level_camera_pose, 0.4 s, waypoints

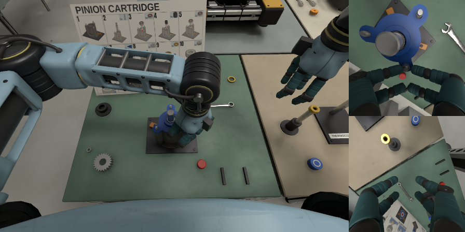R 284 326 260, -1 100 1, -49 0 -87, 34, tips 19 -25 131, 19 25 131, -19 25 131, -19 -25 131. L 44 440 197, 0 100 0, 73 0 69, 12, tips 19 14 109, 19 -15 109, -19 -10 107, -19 9 107. Base. Camera 542, 0 87 49, 100 0 0
R571582315499600501451500413034t500500500i500500500m500500500r500500500 L511610299500600500573500569012t500500500i500500500m500500500r500500500 B500500500

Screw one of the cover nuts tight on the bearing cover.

R571582315499600500451500413033 L512610303500600500477500597012t500501500i500501500m500497501r500505501
